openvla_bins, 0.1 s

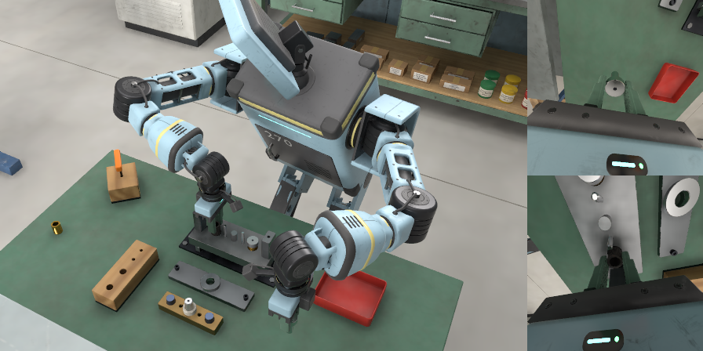R -133 135 1490, -1 72 69, -46 61 -64, 25. L 55 297 1124, 0 73 69, 46 -61 64, 31. Base. Camera 1212, 0 -73 -69

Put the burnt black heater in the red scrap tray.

128 115 116 128 128 128 46 128 128 128 128 128 128 60 128 128 128
